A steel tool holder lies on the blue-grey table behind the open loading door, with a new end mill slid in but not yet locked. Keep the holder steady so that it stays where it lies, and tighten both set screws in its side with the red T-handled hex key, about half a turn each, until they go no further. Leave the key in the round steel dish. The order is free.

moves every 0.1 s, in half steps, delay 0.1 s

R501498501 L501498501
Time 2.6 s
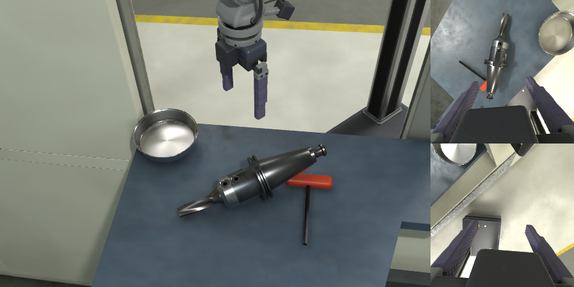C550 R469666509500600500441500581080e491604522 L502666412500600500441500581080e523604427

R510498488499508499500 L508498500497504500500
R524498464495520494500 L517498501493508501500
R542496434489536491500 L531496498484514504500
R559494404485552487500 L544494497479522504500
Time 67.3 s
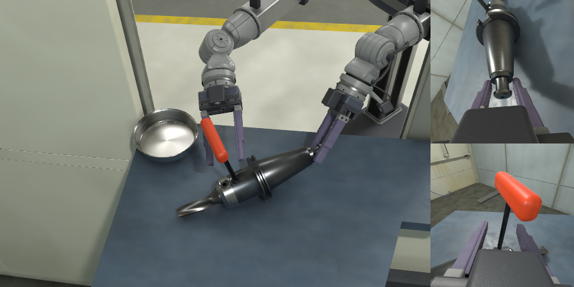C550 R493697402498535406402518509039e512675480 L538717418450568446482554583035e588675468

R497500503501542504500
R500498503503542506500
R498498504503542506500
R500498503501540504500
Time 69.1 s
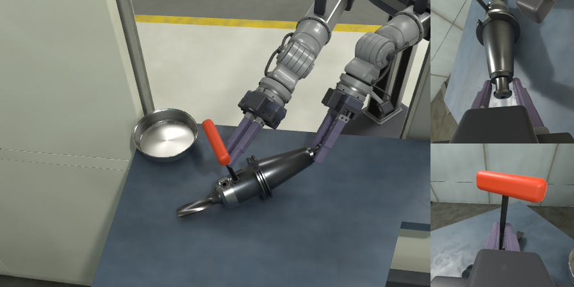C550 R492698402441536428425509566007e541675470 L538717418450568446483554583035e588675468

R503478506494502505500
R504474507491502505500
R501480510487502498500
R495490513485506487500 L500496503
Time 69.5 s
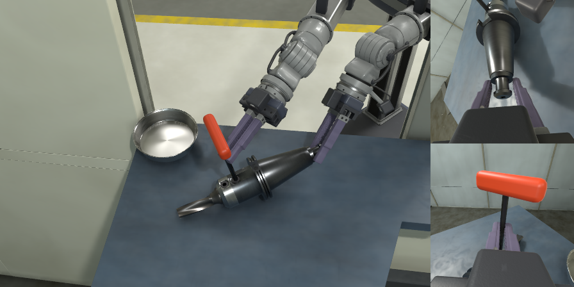C550 R492694403439531427426511567007e542675472 L537717418450567446482554583041e588675468

R484500521478512471500
R476506530472518458500 L500496503500502500500
R462516544466524446500 L497488508494502503500
R449524553465530439500 L492476515486502505500
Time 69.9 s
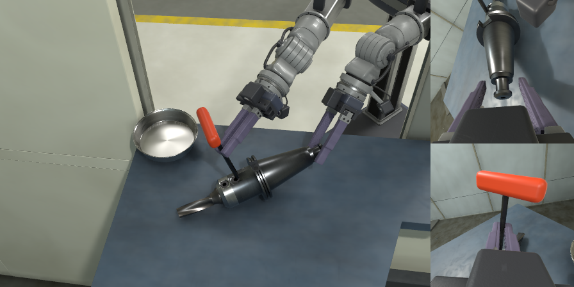C550 R489695407439532428438537569007e538674476 L537717419449567446483553583055e589674469

R440534559466534434500 L484458521478502512500
R438540560467538432500 L478442518471502516500
R440542559468540431500 L479428495464502517500
R444542555470540432500 L481426471459502511500
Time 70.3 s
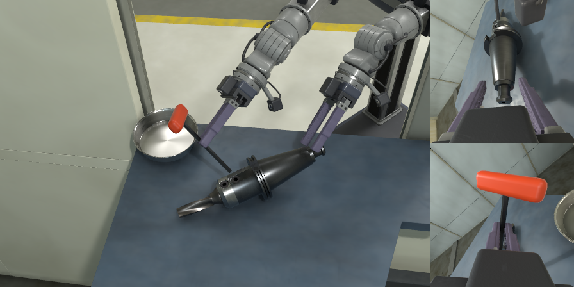C550 R477702419439544434481573565007e528675482 L534708422444553437479564573055e590675476

R450542552471540434500 L497438456458504496500
R453542549471542434500 L514456454457506480500
R459542547473544433500 L530474459462506468500
R467540541475542435500 L536492469469506461500
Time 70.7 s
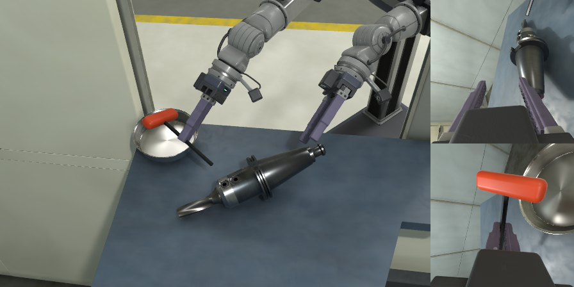C550 R468710428444556439528582549007e519675486 L534698414443538427483581556055e590675475

R473536536479536440500 L545510477476502454500
R482532528486530450500 L550524483485500451500
R490528515497518465500 L553544492497498450500
R496524507506506478500 L551556499510494452500
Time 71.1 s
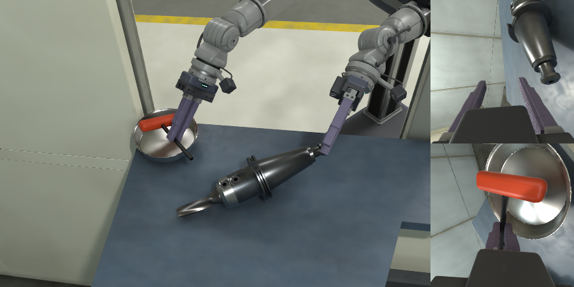C550 R462718435456570443572565523007e506675489 L543701409454542422514591540055e592675473

R499518501508500485500 L542558507516492461500
R500512500506500492500 L532550514519492471500
R501508501503500494500 L523542516518494481500
L515528513513494488500
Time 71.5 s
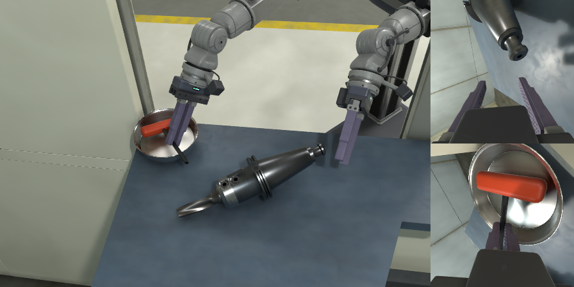C550 R462722435462576447578557525007e503674487 L551712410470559425534580550055e589674472

R503500503 L508516509507496493500
hold
hold
L500498500500500500500
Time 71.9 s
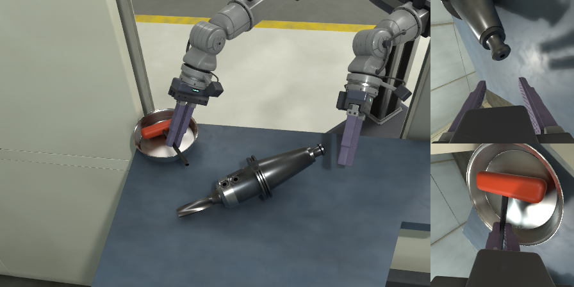C550 R462722435463576447579556526007e503674487 L552715412475564428536576555055e588674472

hold
hold
hold
R501498504 L501498499
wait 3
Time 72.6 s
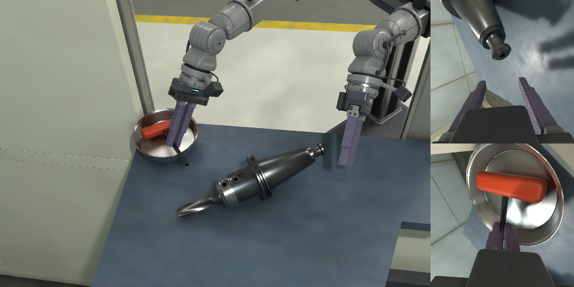C550 R462722435463576447579556526007e502674487 L553715411475564428536576555055e588674472

R501496501500500500500
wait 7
R501498501500500500517
hold
hold
hold
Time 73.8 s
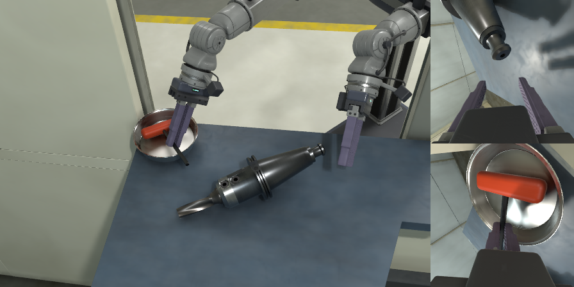C550 R462722435463576447579556526010e503674487 L553715411475564428536576555055e588674472

R500498500
hold
hold
R503494503497500503500
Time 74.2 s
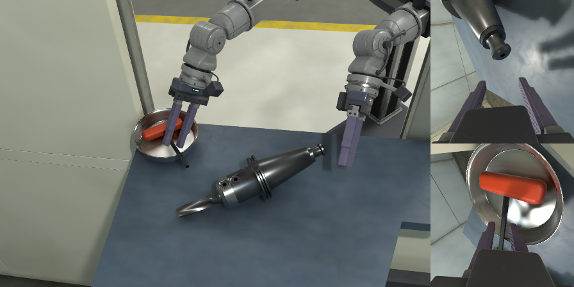C550 R462722435463576447579556526024e503674487 L553715411475564428536576555055e588674472

R507486510493502504500
R512472516484502509500
R519454520477500516500
R525434523468500522500
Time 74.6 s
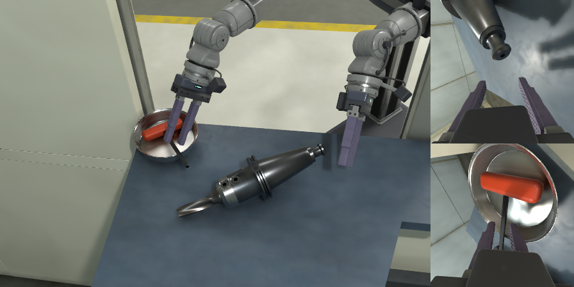C550 R463719437459571442576561521024e508674493 L553715411475564428536576555055e588674472

R530414527461500528500
R525412523462500527500
R516424518468500522500
R508450509478500515500
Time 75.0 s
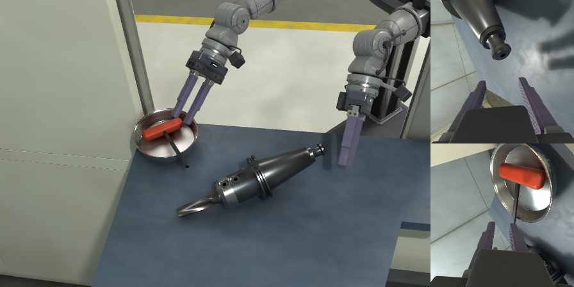C550 R469704442449547428564576504024e519674506 L553715411475564428536576555055e588674472

R503474503
hold
hold
hold
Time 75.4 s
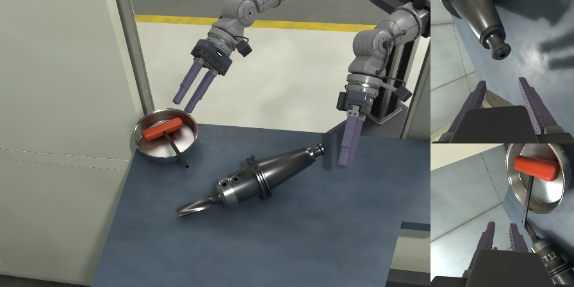C550 R469699442447540425561579499024e520674507 L553715411475564428536576555055e588674472

hold
hold
hold
hold
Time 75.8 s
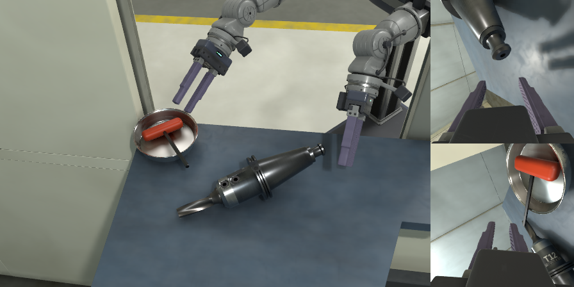C550 R469699442447540425561579499024e520674507 L553715411475564428536576555055e588674472

hold
hold
hold
hold
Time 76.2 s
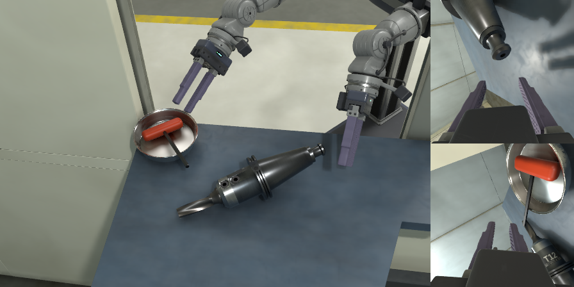C550 R469699442447540425561579499024e520674507 L553715411475564428536576555055e588674472

done
